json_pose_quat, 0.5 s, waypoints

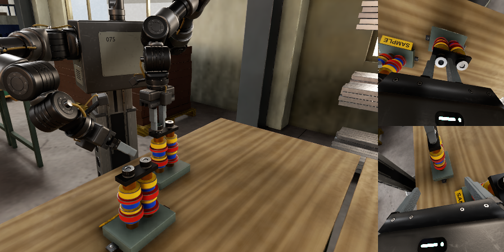R 518 -194 187, -22 71 -67, 96 29 0, 110. L 471 -42 203, 0 0 -100, -33 94 0, 27. Base. Camera 1176 -405 518, -76 52 -37, 56 83 2
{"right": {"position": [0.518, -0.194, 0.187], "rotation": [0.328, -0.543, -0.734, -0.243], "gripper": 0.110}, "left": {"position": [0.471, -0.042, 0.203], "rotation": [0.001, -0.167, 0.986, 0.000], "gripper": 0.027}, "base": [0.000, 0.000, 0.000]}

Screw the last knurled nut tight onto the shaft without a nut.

{"left": {"position": [0.471, -0.042, 0.202], "rotation": [0.001, -0.034, 0.999, 0.000], "gripper": 0.042}}
